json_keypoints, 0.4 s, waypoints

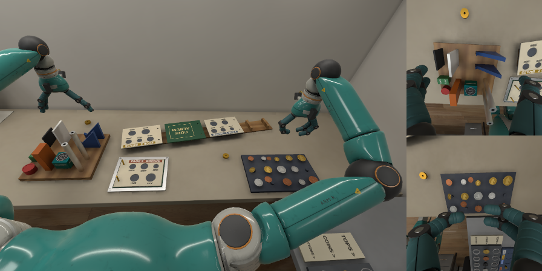R 448 -518 211, 0 1 -100, 3 -100 -1, 30, tips 0 -24 129, 12 23 131, -12 23 130. L 608 351 189, 0 0 -100, 0 -100 0, 126, tips 0 88 137, 12 -87 138, -12 -87 138. Base. Camera -30 -130 651, 72 -8 -68, -6 -100 6
{"right": {"points": [448.4, -518.4, 330.6, 447.6, -492.6, 210.7, 449.0, -542.9, 210.5], "thumb": [0.0, -24.2, 129.3], "index": [11.5, 23.3, 130.5], "middle": [-11.5, 23.1, 130.3]}, "left": {"points": [608.0, 350.7, 309.2, 607.9, 277.7, 189.2, 607.8, 423.8, 189.2], "thumb": [0.0, 88.5, 137.4], "index": [11.5, -86.8, 138.4], "middle": [-11.5, -86.8, 138.3]}, "base": [0.0, 0.0, 0.000]}

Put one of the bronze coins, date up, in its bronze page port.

{"right": {"points": [451.3, -537.4, 328.9, 451.7, -512.6, 208.9, 452.2, -562.5, 209.0], "thumb": [0.0, -23.8, 129.5], "index": [11.5, 23.4, 130.5], "middle": [-11.5, 23.5, 130.3]}, "left": {"points": [607.8, 350.6, 309.3, 607.7, 277.6, 189.3, 607.5, 423.7, 189.4], "thumb": [0.0, 88.5, 136.7], "index": [11.5, -87.6, 137.8], "middle": [-11.5, -87.0, 138.9]}, "base": [0.1, -0.1, 0.000]}
